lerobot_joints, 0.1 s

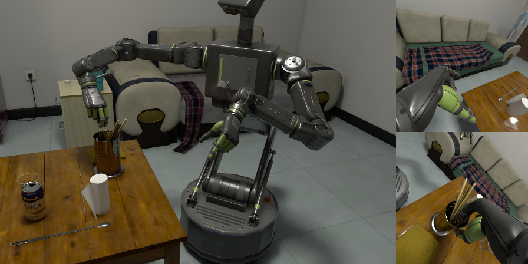R joints 95 81 -99 83 124 -67 -64, 445 -442 771, 0 0 -100, 52 85 0, 22, tips 15 28 124, 24 65 125, 6 65 126, -10 40 66, -22 39 60. L joints 54 29 -56 118 18 -86 116, 540 43 822, 42 -59 -70, -82 -57 0, 72, tips 15 12 123, 15 -106 124, 6 -44 75, -10 -40 66, -21 -39 60. Torso joints 228. Camera 1427 360 1323, -84 -33 -43, -39 92 5
{"right_j1.pos": 94.5, "right_j2.pos": 80.9, "right_j3.pos": -98.8, "right_j4.pos": 83.4, "right_j5.pos": 123.8, "right_j6.pos": -66.8, "right_j7.pos": -64.2, "right_grip.pos": 23, "right_thumb_x.pos": 15.1, "right_thumb_y.pos": 27.9, "right_thumb_z.pos": 124.2, "right_index_x.pos": 23.8, "right_index_y.pos": 65.3, "right_index_z.pos": 125.0, "right_middle_x.pos": 6.1, "right_middle_y.pos": 65.4, "right_middle_z.pos": 125.5, "right_ring_x.pos": -10.1, "right_ring_y.pos": 39.8, "right_ring_z.pos": 66.0, "right_little_x.pos": -21.6, "right_little_y.pos": 39.1, "right_little_z.pos": 60.0, "left_j1.pos": 54.3, "left_j2.pos": 29.5, "left_j3.pos": -56.4, "left_j4.pos": 118.3, "left_j5.pos": 17.6, "left_j6.pos": -85.9, "left_j7.pos": 115.6, "left_grip.pos": 75, "left_thumb_x.pos": 15.1, "left_thumb_y.pos": 12.3, "left_thumb_z.pos": 123.0, "left_index_x.pos": 15.4, "left_index_y.pos": -105.6, "left_index_z.pos": 123.8, "left_middle_x.pos": 6.0, "left_middle_y.pos": -43.8, "left_middle_z.pos": 74.6, "left_ring_x.pos": -9.8, "left_ring_y.pos": -39.9, "left_ring_z.pos": 66.1, "left_little_x.pos": -21.5, "left_little_y.pos": -39.0, "left_little_z.pos": 59.9, "t1.pos": 228.2}

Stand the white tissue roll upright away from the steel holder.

{"right_j1.pos": 93.9, "right_j2.pos": 80.8, "right_j3.pos": -98.9, "right_j4.pos": 83.4, "right_j5.pos": 124.0, "right_j6.pos": -66.1, "right_j7.pos": -64.6, "right_grip.pos": 23, "right_thumb_x.pos": 15.3, "right_thumb_y.pos": 27.9, "right_thumb_z.pos": 124.2, "right_index_x.pos": 23.7, "right_index_y.pos": 64.8, "right_index_z.pos": 125.5, "right_middle_x.pos": 6.0, "right_middle_y.pos": 65.4, "right_middle_z.pos": 125.6, "right_ring_x.pos": -10.2, "right_ring_y.pos": 39.9, "right_ring_z.pos": 65.9, "right_little_x.pos": -21.4, "right_little_y.pos": 39.1, "right_little_z.pos": 60.1, "left_j1.pos": 54.3, "left_j2.pos": 29.5, "left_j3.pos": -56.4, "left_j4.pos": 118.3, "left_j5.pos": 17.6, "left_j6.pos": -85.9, "left_j7.pos": 115.6, "left_grip.pos": 75, "left_thumb_x.pos": 15.0, "left_thumb_y.pos": 12.0, "left_thumb_z.pos": 123.1, "left_index_x.pos": 15.6, "left_index_y.pos": -105.7, "left_index_z.pos": 124.2, "left_middle_x.pos": 5.9, "left_middle_y.pos": -43.1, "left_middle_z.pos": 75.4, "left_ring_x.pos": -9.8, "left_ring_y.pos": -39.9, "left_ring_z.pos": 65.9, "left_little_x.pos": -21.3, "left_little_y.pos": -39.0, "left_little_z.pos": 59.9, "t1.pos": 228.2}
